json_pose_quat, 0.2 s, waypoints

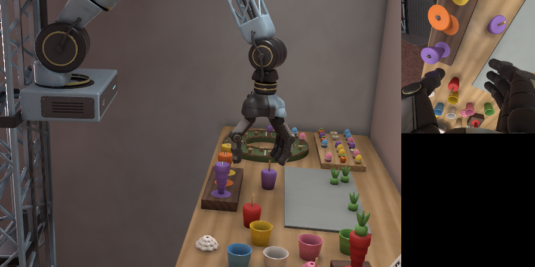R 608 -92 153, -1 0 -100, 97 24 -1, 96, tips 0 -65 176, 30 53 178, 0 54 179, -30 53 178. Base. Camera 416 -1494 636, 2 96 -29, 100 -1 3
{"arm": {"position": [0.608, -0.092, 0.153], "rotation": [0.004, -0.618, -0.786, 0.002], "gripper": 0.096, "thumb": [0.000, -0.065, 0.176], "index": [0.030, 0.053, 0.178], "middle": [0.000, 0.054, 0.179], "ring": [-0.030, 0.053, 0.178]}, "base": [0.000, 0.000, 0.000]}

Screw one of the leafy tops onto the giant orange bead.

{"arm": {"position": [0.643, -0.096, 0.146], "rotation": [0.002, -0.618, -0.787, 0.001], "gripper": 0.077, "thumb": [0.000, -0.056, 0.176], "index": [0.030, 0.042, 0.178], "middle": [0.000, 0.043, 0.179], "ring": [-0.030, 0.041, 0.178]}}
